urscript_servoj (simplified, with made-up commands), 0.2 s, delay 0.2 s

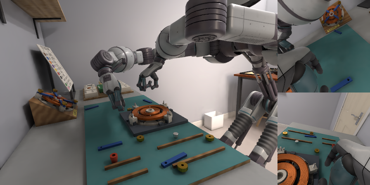R joints 118 32 -86 78 119 -63 -30, 801 6 87, -26 11 -96, 29 96 4, 22, tips 24 29 134, 25 88 135, 8 54 93. L joints 132 4 -99 112 64 -97 119, 588 -210 90, 0 0 -100, -98 -20 0, 21, tips 24 -29 133, 25 -87 135, 9 -54 93. Torso joints 363. Base. Camera 923 626 313, -30 -92 -25, -94 33 -9
right: servoj([2.0536, 0.5498, -1.4972, 1.3559, 2.0718, -1.1068, -0.5152])
right: rq_move(209)
right: set_thumb([0.024, 0.029, 0.134])
right: set_index([0.025, 0.088, 0.135])
right: set_middle([0.008, 0.054, 0.093])
left: servoj([2.3037, 0.0737, -1.7217, 1.9543, 1.1200, -1.6985, 2.0781])
left: rq_move(209)
left: set_thumb([0.024, -0.029, 0.133])
left: set_index([0.025, -0.087, 0.135])
left: set_middle([0.009, -0.054, 0.093])
set_torso([0.363])
set_base([0.000, 0.000, 0.0000])

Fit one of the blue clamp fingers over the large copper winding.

right: servoj([2.0546, 0.5493, -1.4969, 1.3558, 2.0682, -1.1033, -0.5136])
right: rq_move(210)
right: set_thumb([0.025, 0.029, 0.134])
right: set_middle([0.009, 0.054, 0.092])
left: servoj([2.3037, 0.0760, -1.7210, 1.9560, 1.1193, -1.6969, 2.0776])
left: set_index([0.025, -0.088, 0.135])
set_base([0.000, 0.000, -0.0007])
